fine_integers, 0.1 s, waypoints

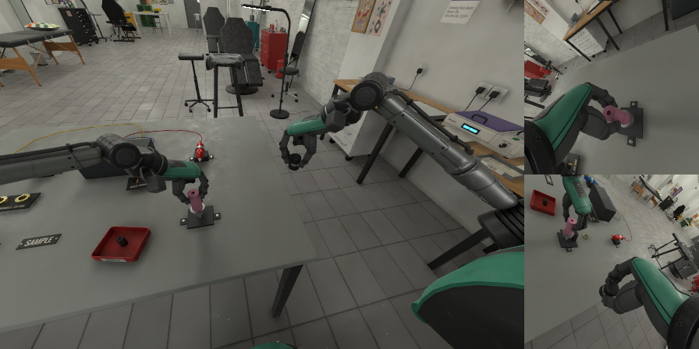R 480 -254 996, 0 -1 -100, 82 58 0, 23, tips 16 28 124, 24 65 125, 7 66 125, -10 43 56, -22 42 51. L 529 18 888, 0 1 -100, -44 90 1, 22, tips 15 -28 124, 24 -66 125, 6 -64 125, -10 -42 56, -22 -42 51. Base. Head -20 34. Camera 144 -30 1291, 69 -28 -67, -33 -94 5
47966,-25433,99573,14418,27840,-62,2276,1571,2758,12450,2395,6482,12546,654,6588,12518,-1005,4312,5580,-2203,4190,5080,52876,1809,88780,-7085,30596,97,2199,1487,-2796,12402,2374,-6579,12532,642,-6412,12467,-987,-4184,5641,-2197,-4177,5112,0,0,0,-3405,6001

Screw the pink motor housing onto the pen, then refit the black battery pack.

47909,-25419,99586,14198,27915,-162,709,1619,4121,12027,2275,5860,12383,641,5857,12271,-1016,4336,5573,-2165,4192,5071,52994,1838,88772,-1666,31400,-21,686,1575,-4277,11995,2277,-5672,12332,627,-5711,12213,-990,-4253,5570,-2127,-4097,5156,-21,-9,3,-3439,5961
